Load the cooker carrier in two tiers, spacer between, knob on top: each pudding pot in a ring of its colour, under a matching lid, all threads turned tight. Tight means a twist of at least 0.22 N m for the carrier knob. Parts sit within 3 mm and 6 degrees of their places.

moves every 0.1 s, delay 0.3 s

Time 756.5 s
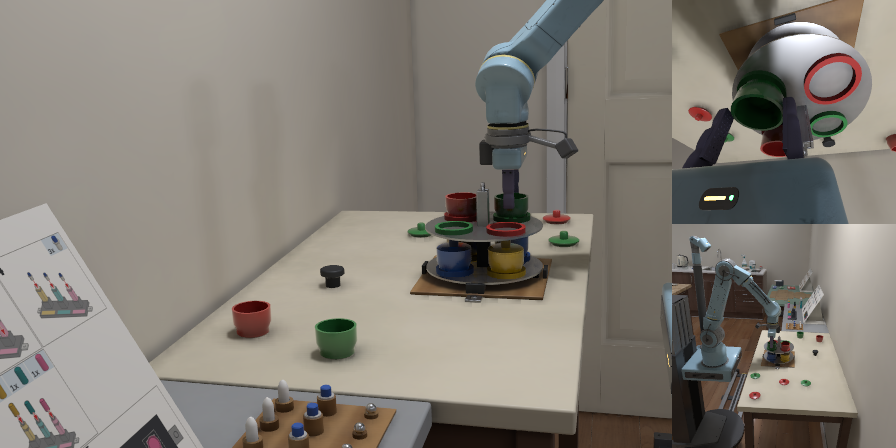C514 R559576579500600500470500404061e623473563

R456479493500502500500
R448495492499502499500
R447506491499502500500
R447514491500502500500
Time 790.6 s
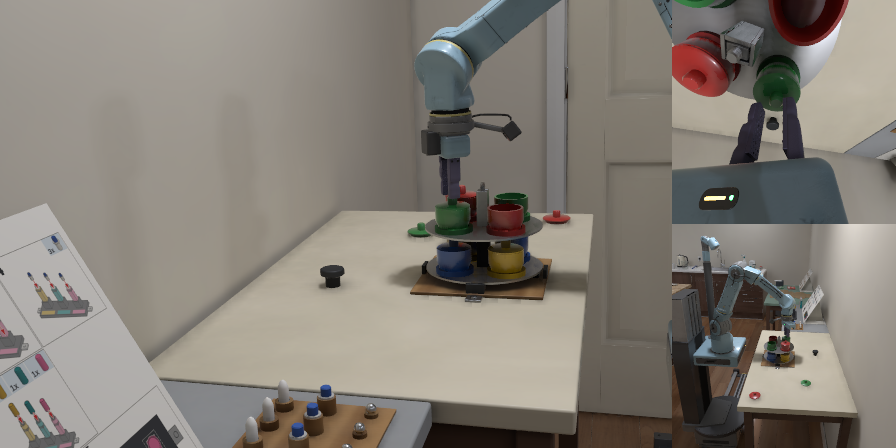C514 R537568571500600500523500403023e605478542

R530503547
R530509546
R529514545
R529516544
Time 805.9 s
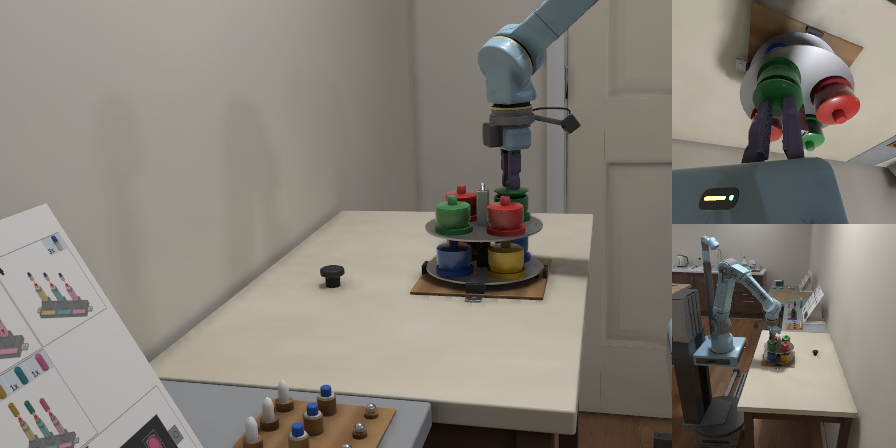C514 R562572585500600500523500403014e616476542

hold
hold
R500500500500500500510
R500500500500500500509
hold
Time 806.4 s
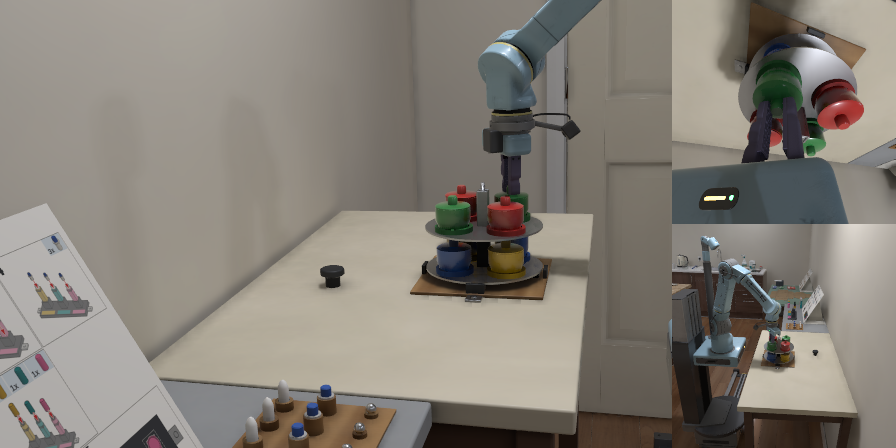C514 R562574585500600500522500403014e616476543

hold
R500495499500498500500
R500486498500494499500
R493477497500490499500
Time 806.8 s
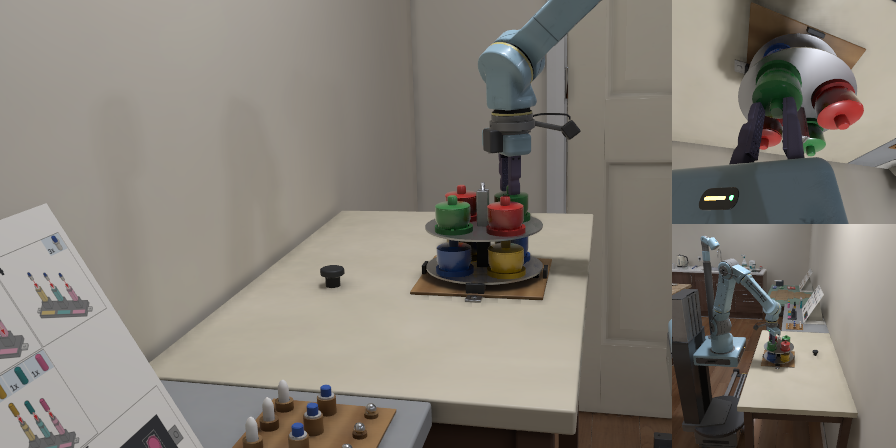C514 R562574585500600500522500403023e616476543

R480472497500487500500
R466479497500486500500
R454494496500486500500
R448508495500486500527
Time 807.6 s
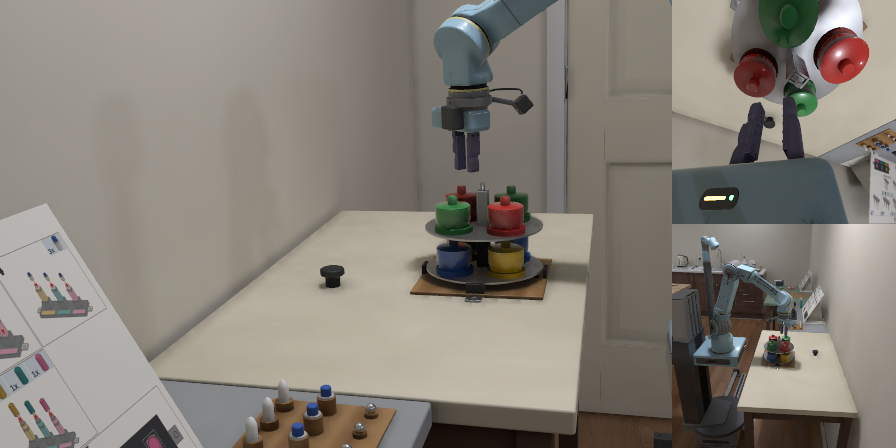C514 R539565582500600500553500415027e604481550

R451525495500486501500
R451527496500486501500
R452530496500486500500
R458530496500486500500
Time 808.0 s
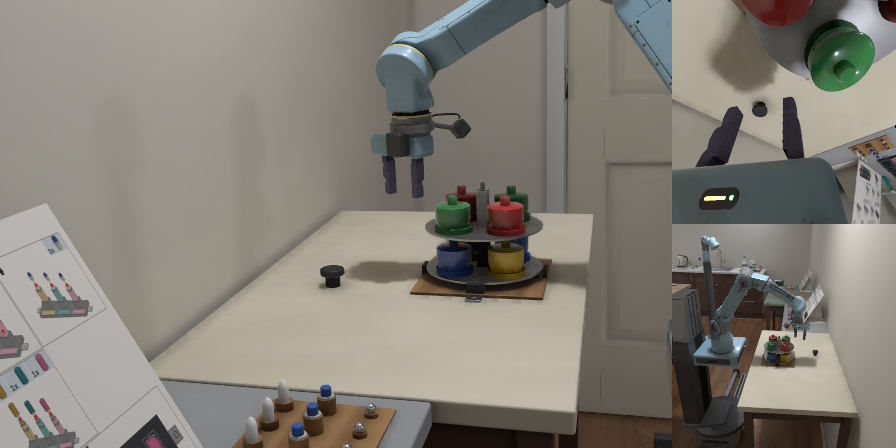C514 R518575580500600500569500428050e588493558

R465532496500486501500
R475528498500487501500
R486522499500489501500
R495514501501492501500
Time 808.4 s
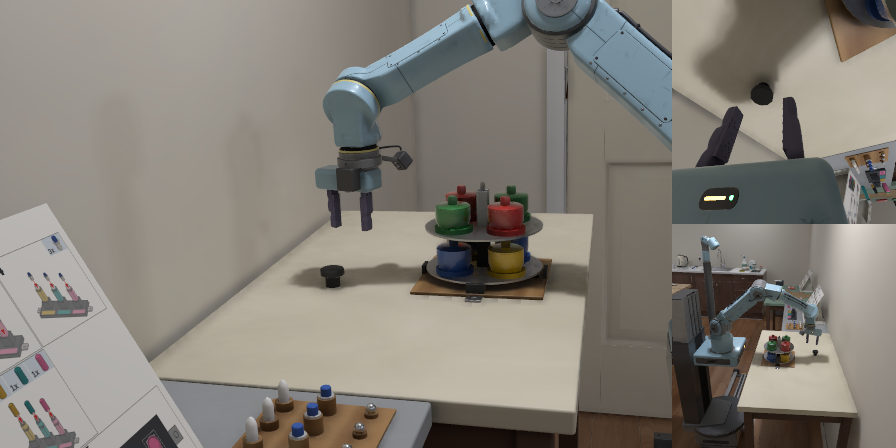C514 R498588578501600499583499445050e571508562

hold
hold
R500500500
hold
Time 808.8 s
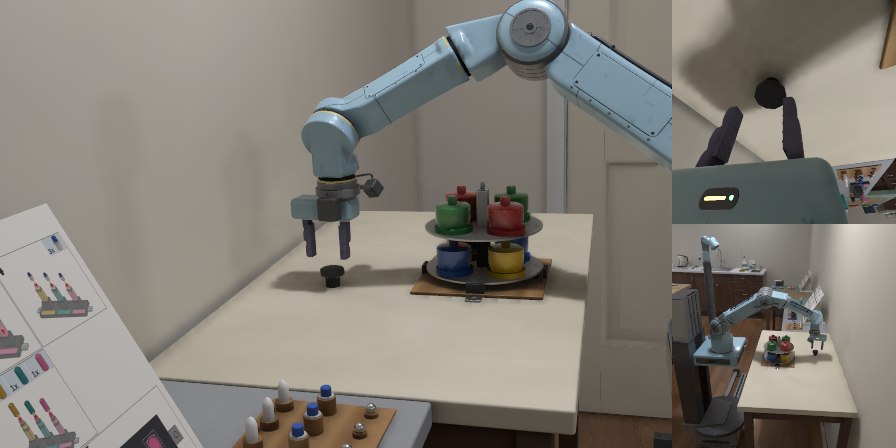C514 R493596578500600500590500457050e568513563

R500502499
R500506497500499500500
R500511497
R500515498
R500515500
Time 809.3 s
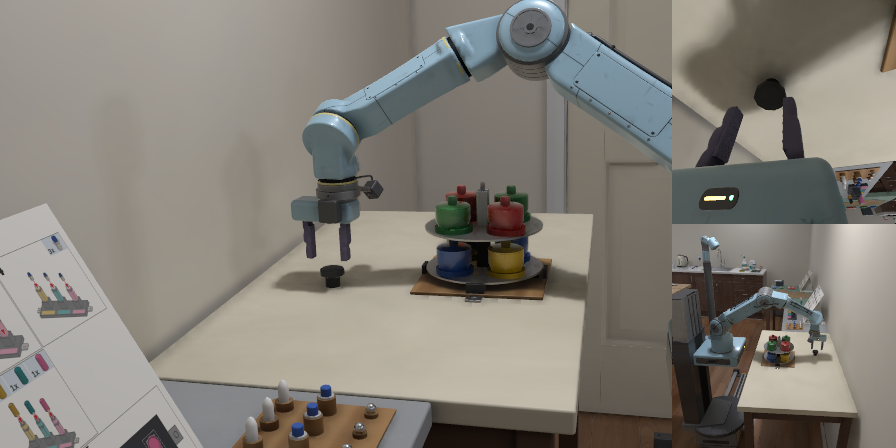C514 R493597577500600500590500457050e567513563

R500511500
R500506500
hold
hold
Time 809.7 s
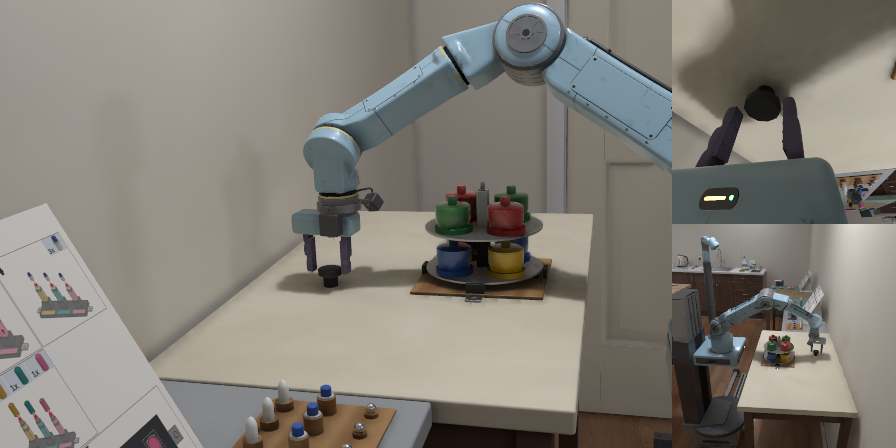C514 R493603577500600500591500458050e566516564

R500500500500500500460
R500500500500500500460
R500500500500500500460
R500500500500500500461
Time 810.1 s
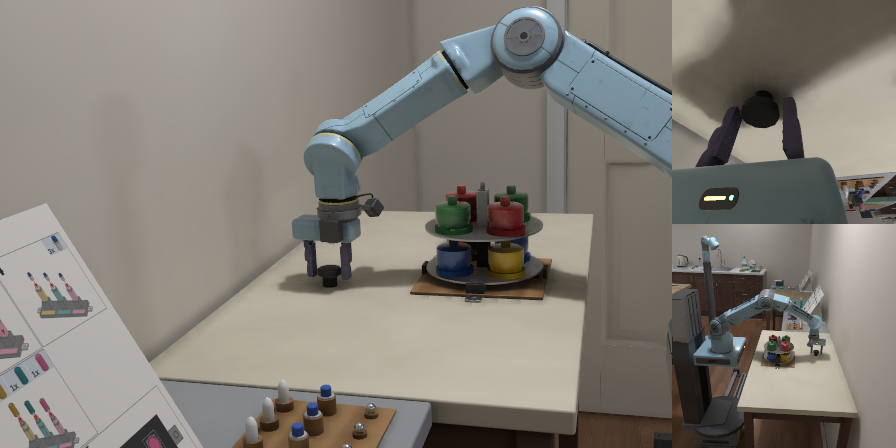C514 R493604577500600500591500458050e566516564

hold
hold
R501493500500497500500
R503485500500494500500
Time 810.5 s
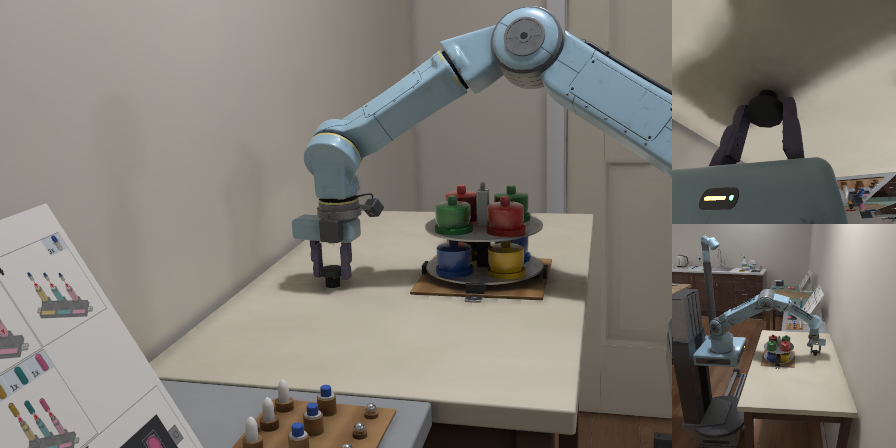C514 R493604577500600500591500458038e566516564

R511475501500492500500
R520469502500491499500
R529465502499490499500
R534466502499490500500e535471502
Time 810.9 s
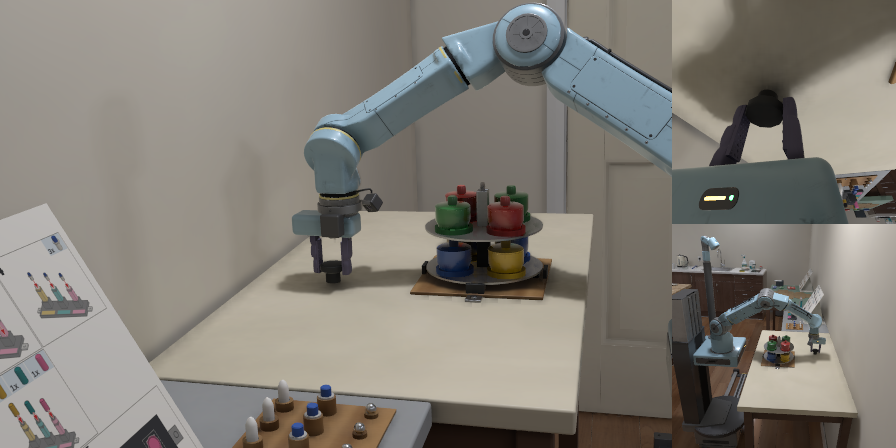C514 R494599577500600500593500464038e569512564

R538468503500490500500
R540470504500490499500
R541471503500490499500
R542472503500491499500
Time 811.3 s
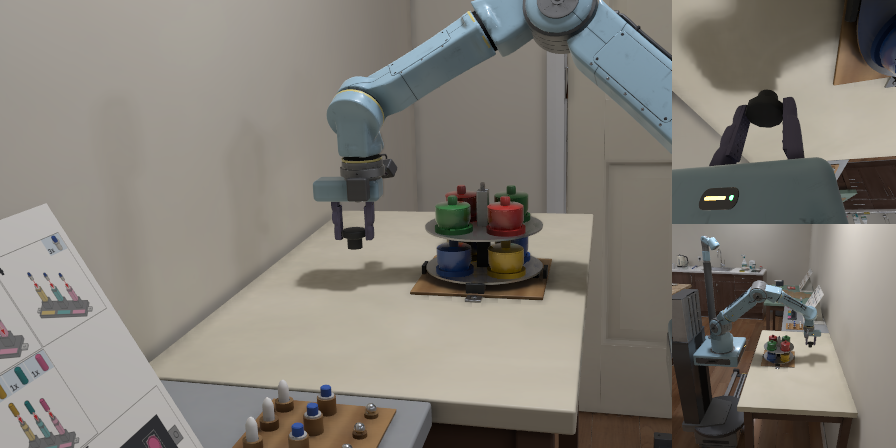C514 R505586577500600500597500476038e579502564

R542473503499491500500
R542475504499490500500
R543475504500490499500
R542476503500490499500
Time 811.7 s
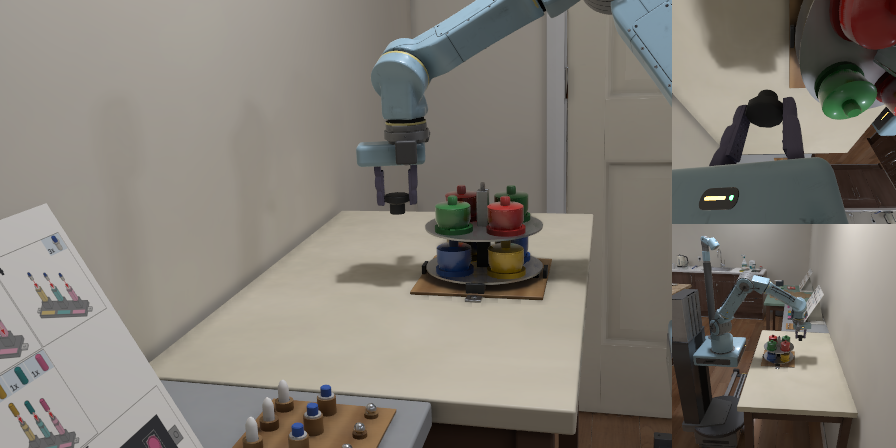C514 R525572579500600501600500493038e600487559

R540479503499490499500
R536484503499491499500
R526493502500492500500
R516500501500493500500
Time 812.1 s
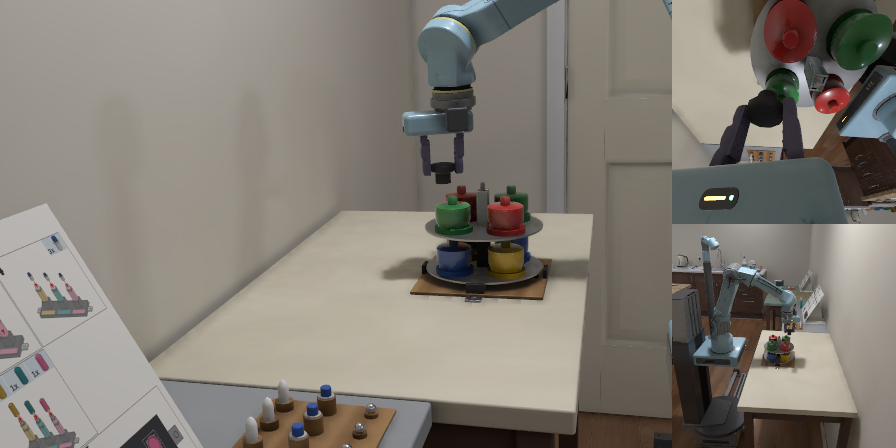C514 R543561580500600500600500508038e615478549

R507502501
R502501501
hold
hold
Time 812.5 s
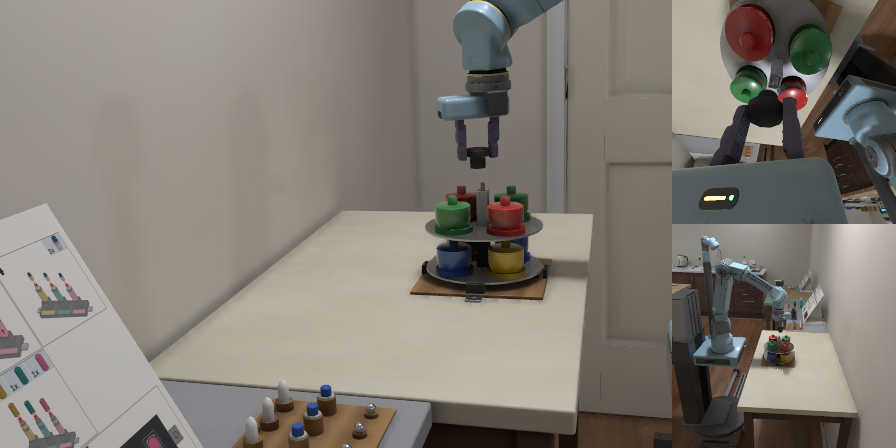C514 R553558581500600500598500520038e620476545

R501505499
R502510499
R501511499
R500510500e500502508
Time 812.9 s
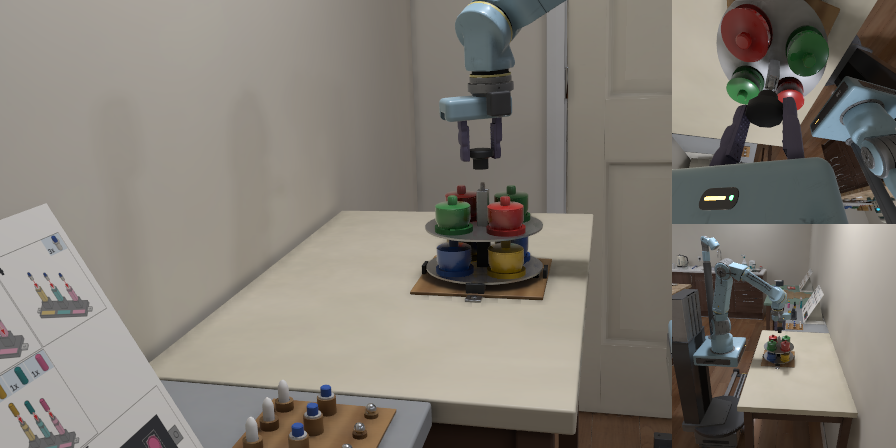C514 R553558581500600500598500520038e620476545

R500508500500499500500
R501507501
R500507500
R500506500
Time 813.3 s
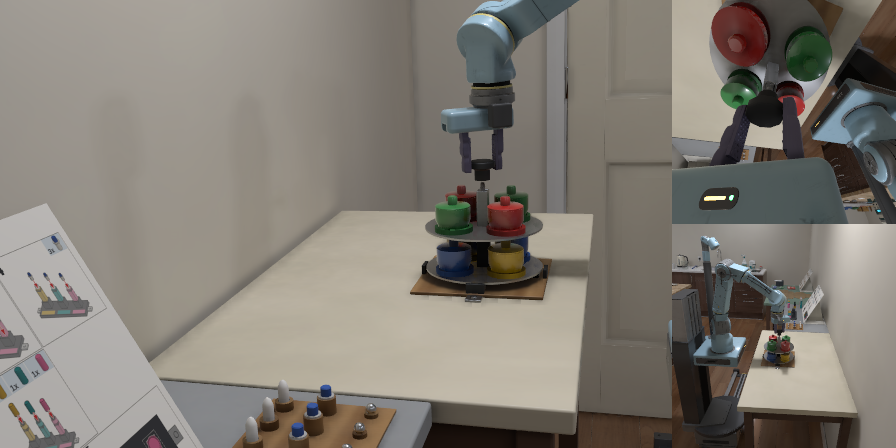C514 R554563581500600500598500520038e620477548

R500504500
hold
hold
R501501498500512500500
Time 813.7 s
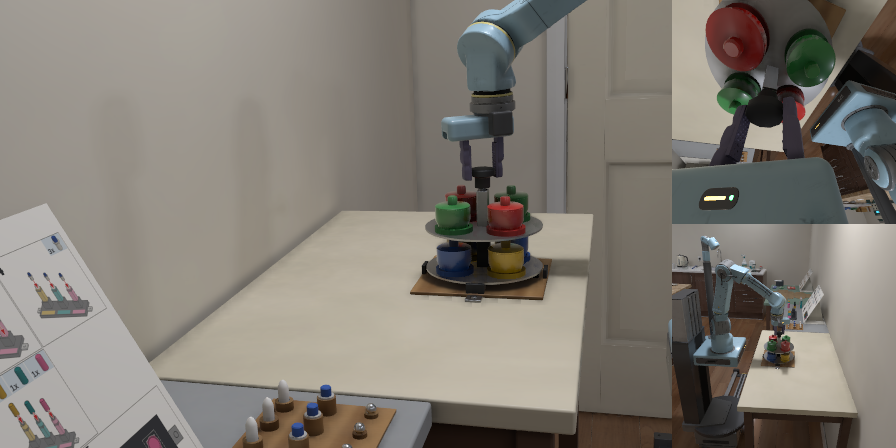C514 R554566581500600500598500520038e620477549

R501501496500525500500
R500501494500536500500
R499501493500544500500
R498501492500548500500
R496501492501550500500
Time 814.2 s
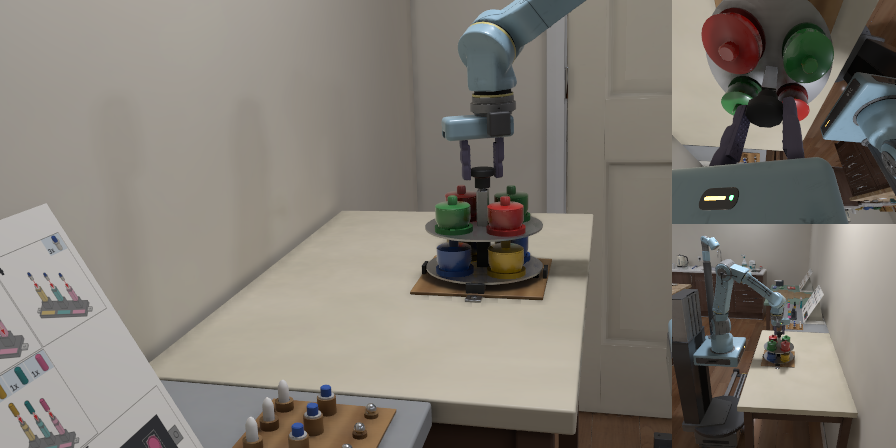C514 R554566580500600500600500503038e619477547

R495501493501551500500
R494501494501551501500
R493500496501551501500
R492500497501551501500
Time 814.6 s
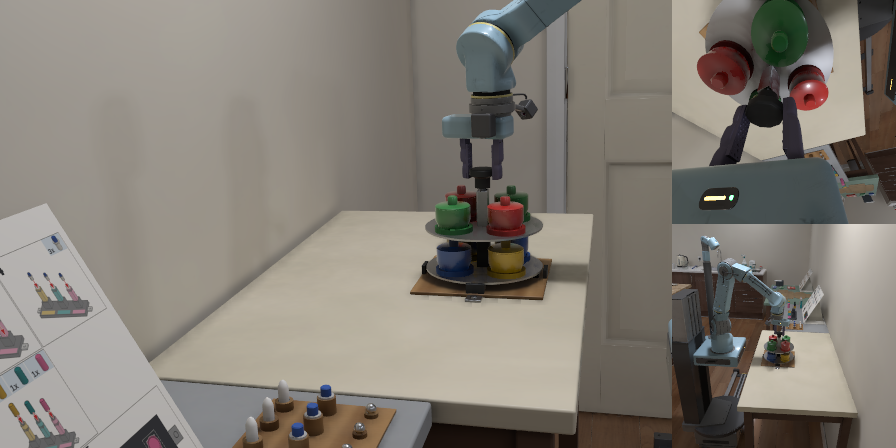C514 R553566577500600500578500437038e617475542

R492500499501551500500
R492500500501550500500
R492500502501551500500
R492500504501551500500
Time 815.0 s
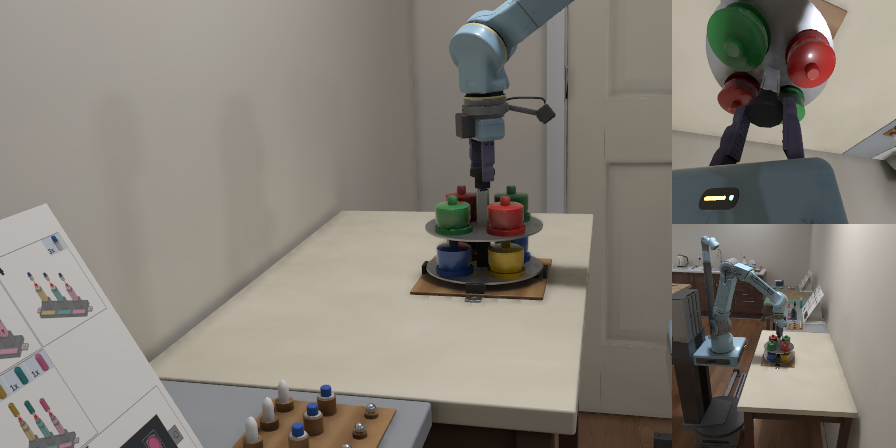C514 R549566575500600499503499400038e612476540

R493500505501552500500
R494499506501553500500e493503501
R495499507501553500500
R497499508501553499500
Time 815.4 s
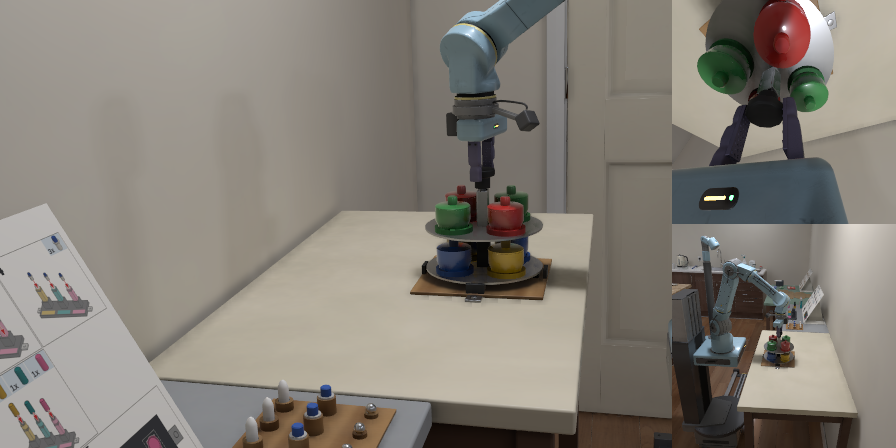C514 R546566576500600499440499420038e609476540

R499499509501554499500
R501499509500555499500
R502499509500555499500
R504499508500555499500
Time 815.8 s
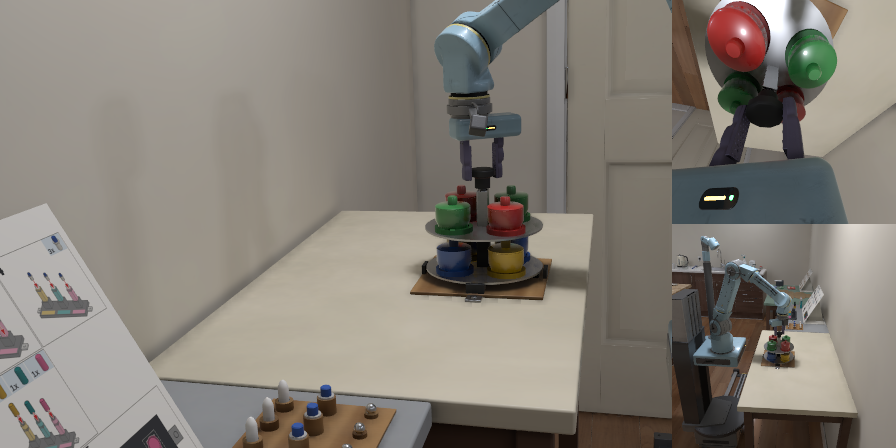C514 R544566580499600500400499499038e606477539

R506499507500555499500
R507499505500555500500
R508499504500554500500
R508499502500553500500
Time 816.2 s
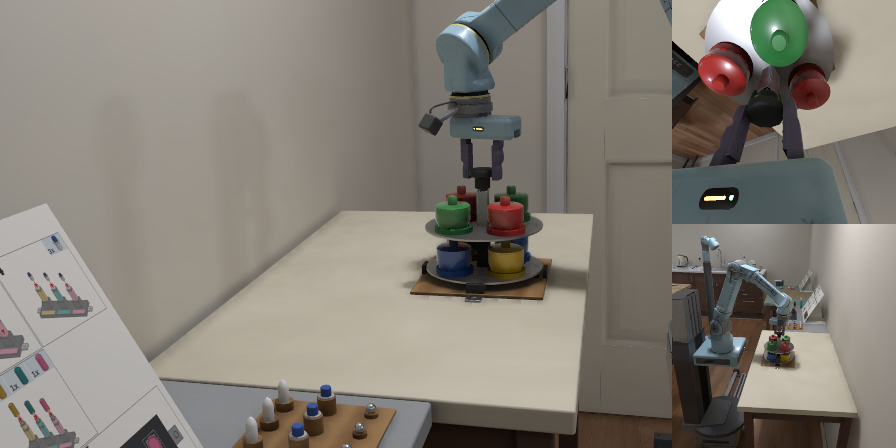C514 R546566583499600500425499566038e604477538

R508499500500551500500
R508499499500548500500e503498496
R506499498500540500500
R504499498500530500500
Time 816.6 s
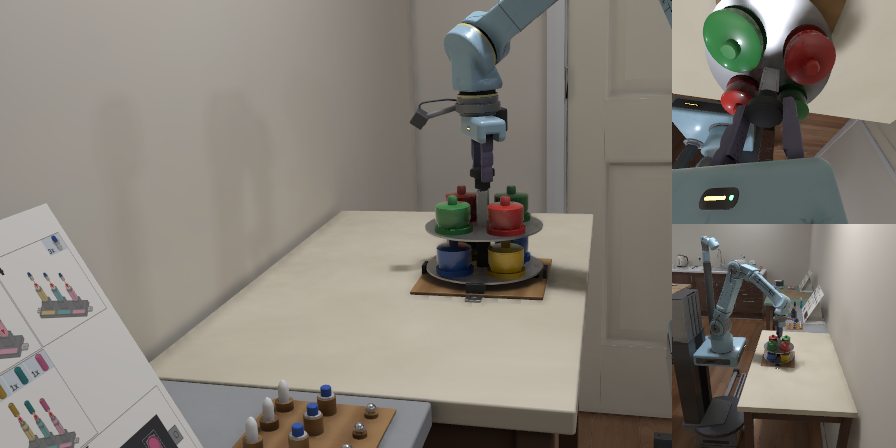C514 R549566584500600501506499600038e603477534

R503499499500518500500
R501499500
hold
hold
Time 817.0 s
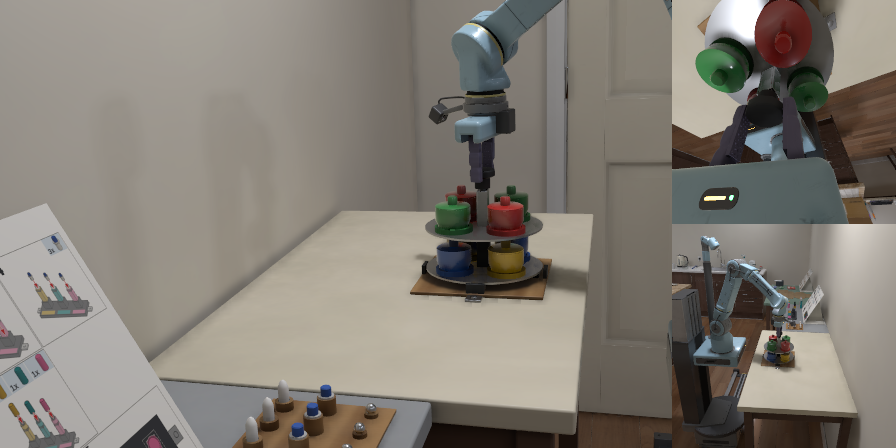C514 R552566584500600501555499584038e604476533

R500499500500500500510
R500499500500500500509
hold
hold
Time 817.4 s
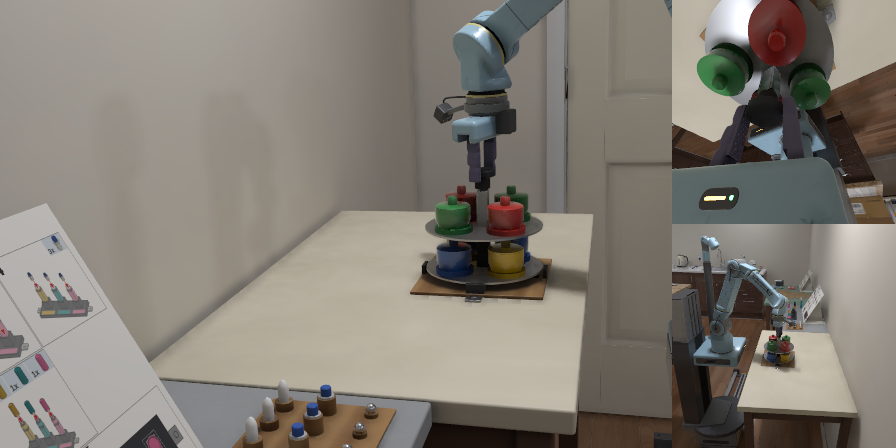C514 R552566584500600500559500581039e604476533

R500500501499497500500
R499500503499489500500
R498500504500479500500
R495500504500470500500
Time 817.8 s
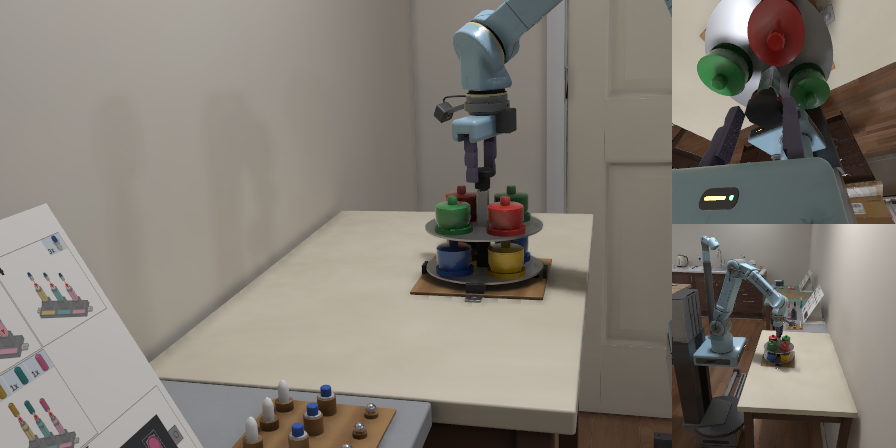C514 R552566584500600500559500581048e604476533

R493500503500461500500
R490500501500453500500
R490500499500448500500
R489500497500446500500
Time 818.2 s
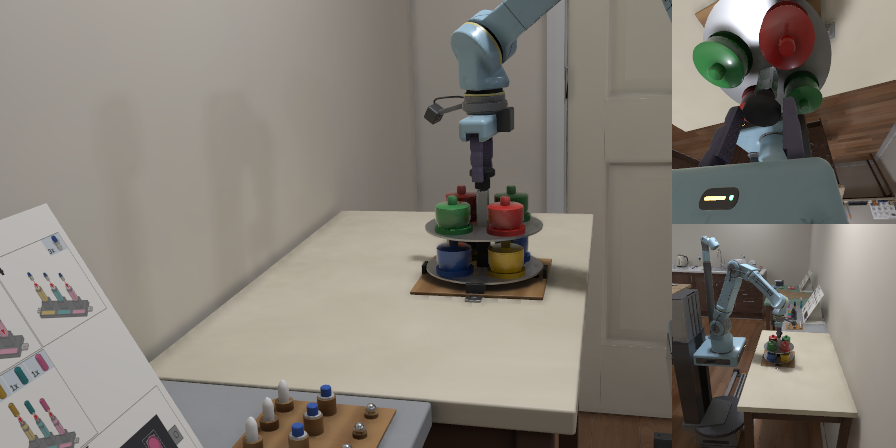C514 R550566585500600500526500597048e603477535

R490500496500446500500
R492500494500446500500
R494500492500446500500e505500507
R495500490500446500500
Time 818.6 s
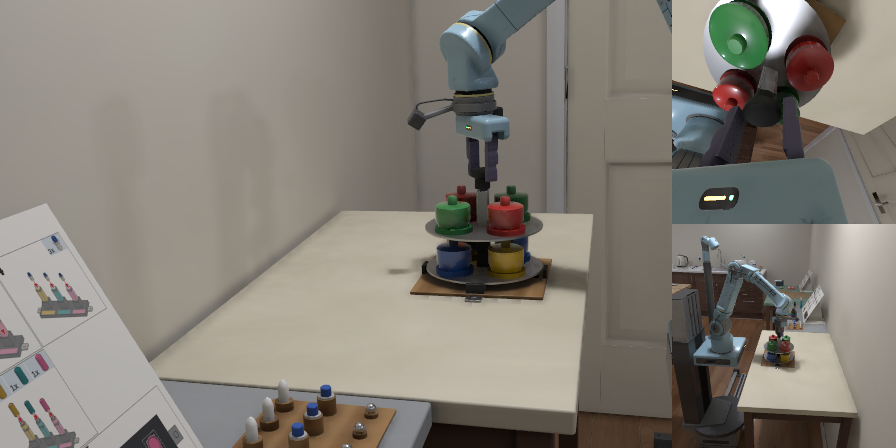C514 R546566585500600500449500586048e603478538

R497500490500446500500
R499500489500446500500
R502500489500446499500
R504500490500446499500
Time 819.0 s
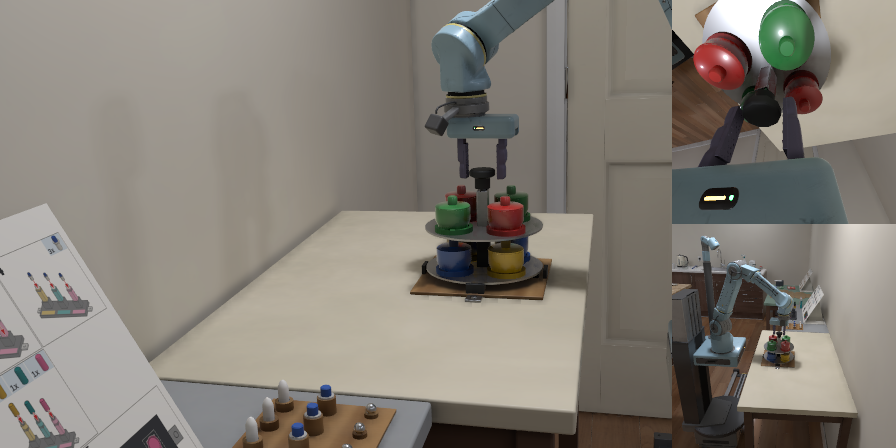C514 R544566582500600500405500531048e605478540

R505500491499446500500
R507500492499448500500
R508500494500449500500
R509500496500449500500e511498502
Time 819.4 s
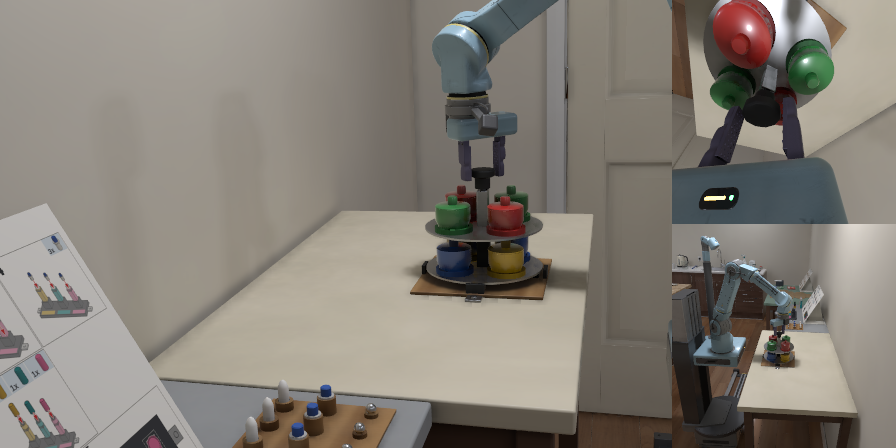C514 R544566576500600500418500443048e608477540

R510500498500451500500e511499503
R510500500500451499500e510499502
R510500500500451499500
R509500503499451500500
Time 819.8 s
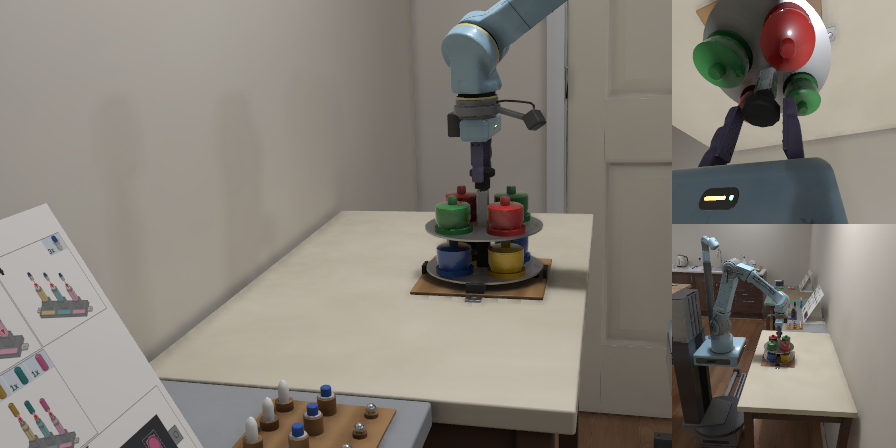C514 R547566574500600500473500404048e611476540

R509500505499452500500
R508501506500453500500
R506501506500457500500
R503500506499466500500
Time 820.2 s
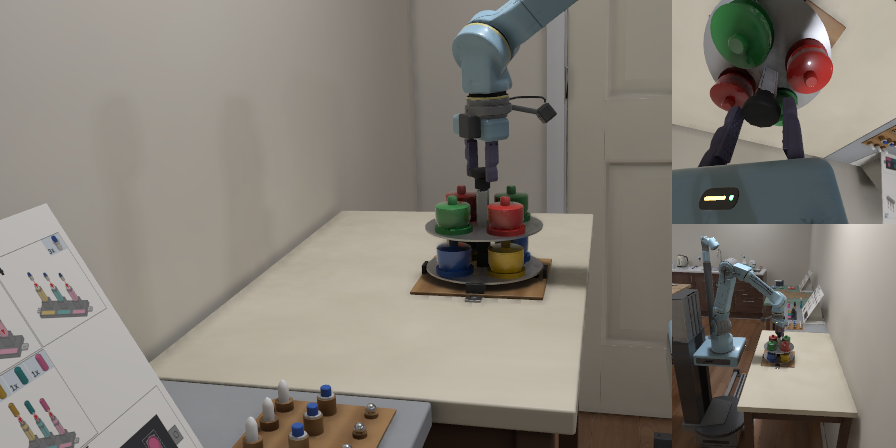C514 R552566575500600500553500415048e616475541

R500500506500474500500
R499500504500484500500
R499500501500494500460
R499500500500499500460
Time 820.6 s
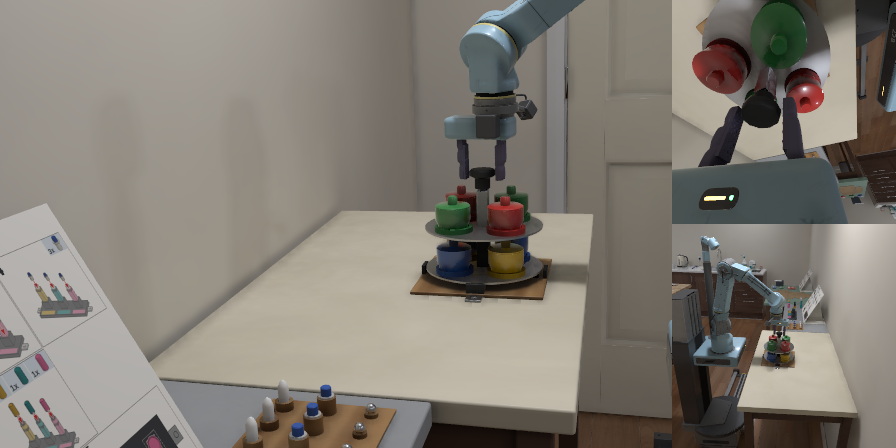C514 R554566577500600500591500459048e618476543

R499500500500500500460
R500500500500501500490
R500500500500501500490
R500500499500508500490
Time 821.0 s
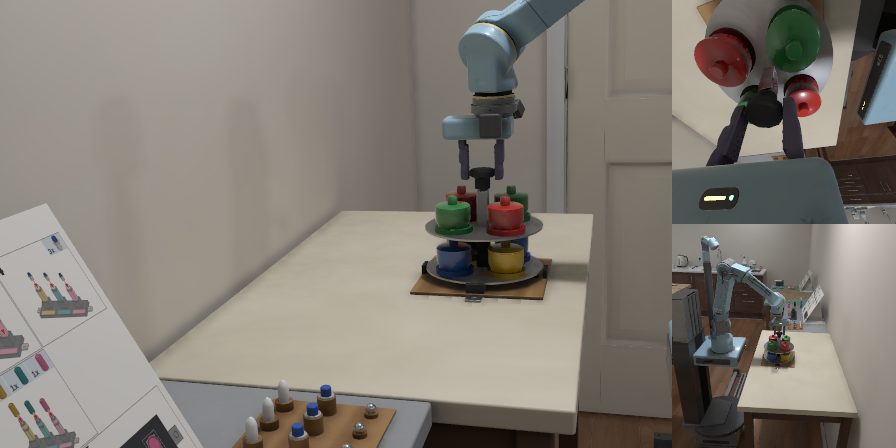C514 R554566578500600500595500469039e618476544

R499500497500519500500
R498500495500532500500
R496500494500541500500
R495500494500546500500
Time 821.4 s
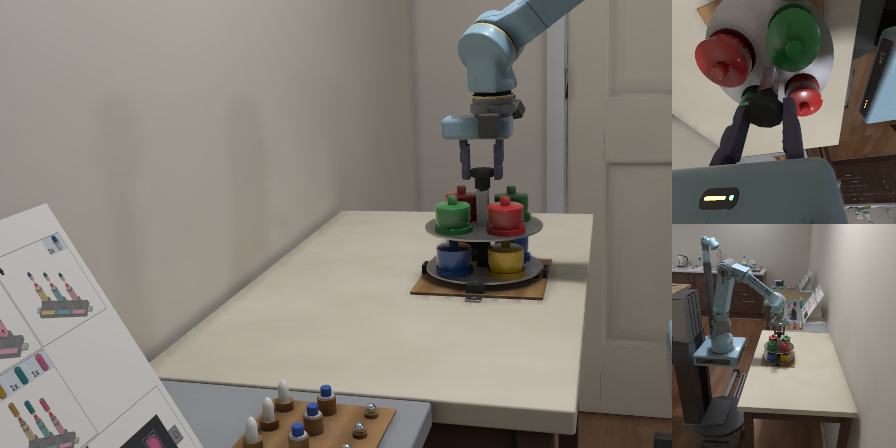C514 R554566578500600500592500460038e617476543

R493500495501549500500e495500497
R492500496501550500500
R492500498501549501500
R492499499501549501500
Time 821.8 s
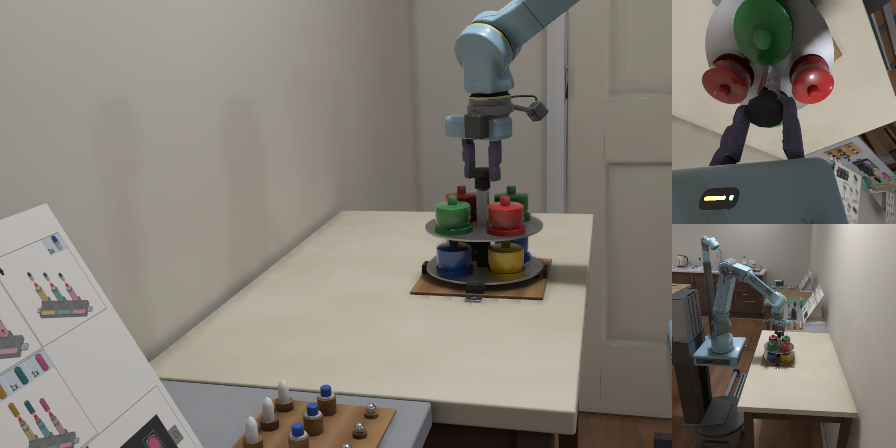C514 R551566575500600500550499414038e615476541

R492499501501549500500
R492499502501550500500
R492499504501551500500
R493499505501551500500
